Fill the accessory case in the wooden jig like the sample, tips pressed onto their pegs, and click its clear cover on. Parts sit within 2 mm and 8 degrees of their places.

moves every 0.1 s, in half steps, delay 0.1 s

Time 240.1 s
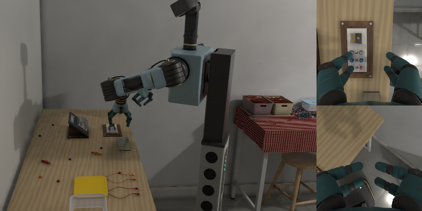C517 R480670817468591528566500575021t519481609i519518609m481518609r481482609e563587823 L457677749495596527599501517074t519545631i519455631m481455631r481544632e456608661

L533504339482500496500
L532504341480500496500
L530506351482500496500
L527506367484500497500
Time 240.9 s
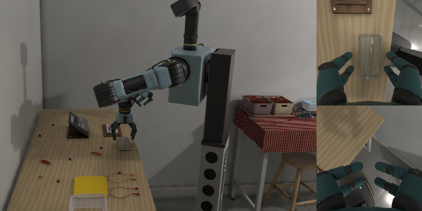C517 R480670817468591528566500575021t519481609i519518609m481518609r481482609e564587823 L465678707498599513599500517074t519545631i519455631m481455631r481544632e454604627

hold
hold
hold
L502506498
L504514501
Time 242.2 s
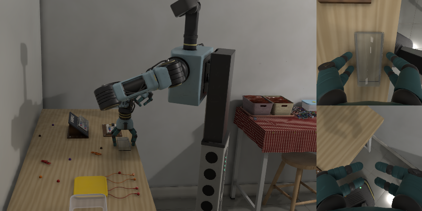C517 R480670817468591528566500575021t519481609i519518609m481518609r481482609e563587823 L466686706498599512599500517074t519545631i519455631m481455631r481544632e455607628

hold
L501500496t500495500i500507500m500506500r500495500
Lt500489500i500512500m500512500r500489500
Lt500489500
Lt500495499i500509499r500492499
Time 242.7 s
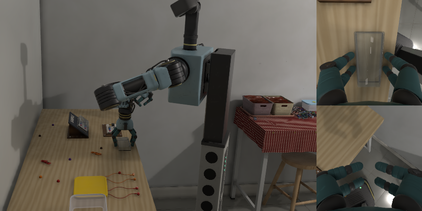C517 R480670817468591528566500575021t519481609i519518609m481518609r481482609e563587823 L466686706498599512599500517060t519538631i519462631m481462631r481538632e455607628

Lt500488497i500521496m500520496r500480496
Lt500480495i500533491m500532491r500469491
Lt500478495i500534490m500533490r500467490
Lt500481497i500530492m500530492r500470492
Lt500484497i500527493m500526493r500474493
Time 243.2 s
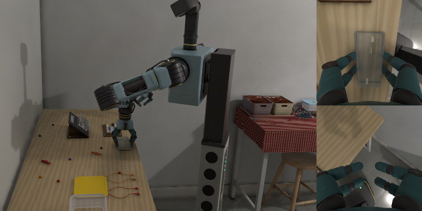C517 R480670817468591528566500575021t519481609i519518609m481518609r481482609e563587823 L466686706498599512599500517053t519535630i519466631m481465631r481535631e455607628

Lt500486498i500524495m500523495r500477495
Lt500487498i500522495m500521495r500479495
Lt500488498i500521496m500520496r500480496
Lm500519496r500481496
L502494498t500489498i500520496
L502486498
L500472502
L496460509
L487458534
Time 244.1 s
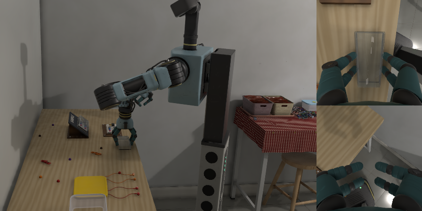C517 R480670817468591528566500575021t519481609i519518609m481518609r481482609e563587823 L466684706498599512599500517054t519535630i519465631m481465631r481535631e454607628

L473464568t500487499i500521496m500520496r500480496
L459476604
L449488630
L442494645
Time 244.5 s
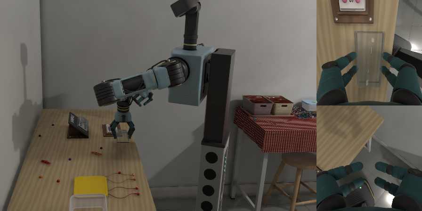C517 R480670817468591528566500575021t519481609i519518609m481518609r481482609e563587823 L462678715498599512599500517053t519535631i519465631m481465631r481535631e452605636

L440496653
L442496647
L448496636
L458498608t500488498i500520496m500519496r500481496
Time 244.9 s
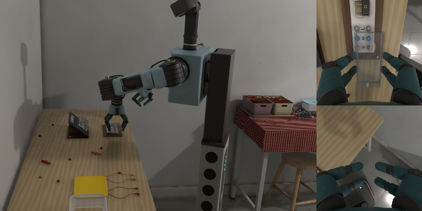C517 R480670817468591528566500575021t519481609i519518609m481518609r481482609e563587823 L452678740499599511599499517053t519535631i519465631m481465631r481535631e455606660

L472498572
L486498538
L493498515
hold
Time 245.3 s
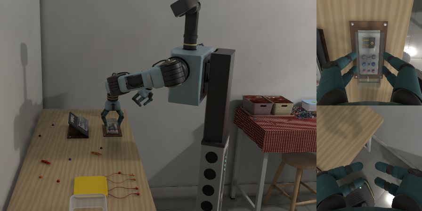C517 R480670817468591528566500575021t519481609i519518609m481518609r481482609e563587823 L446678755499599511599499517053t519535631i519465631m481465631r481535631e461605675

hold
hold
hold
L502506498
